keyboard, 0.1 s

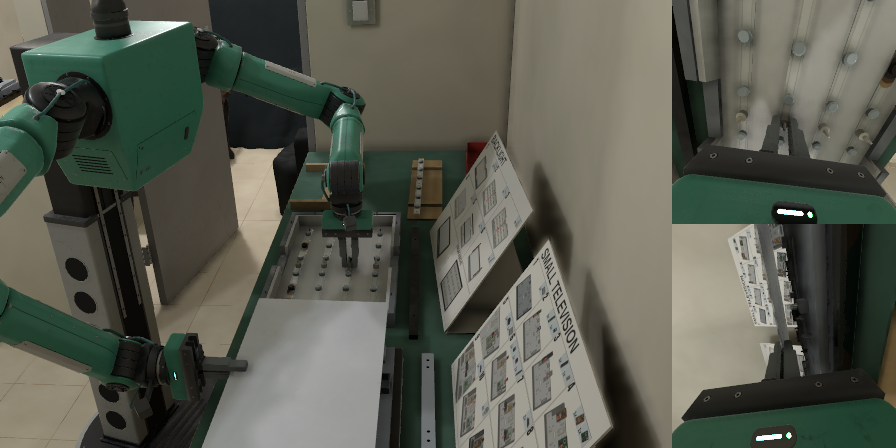R -203 741 927, 99 1 -10, -1 100 1, 2. L -12 792 1359, 0 100 0, -99 0 12, 13. Base. Camera 814, -3 46 89, 100 5 0

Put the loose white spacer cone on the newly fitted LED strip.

R> x2 L> f6 x13
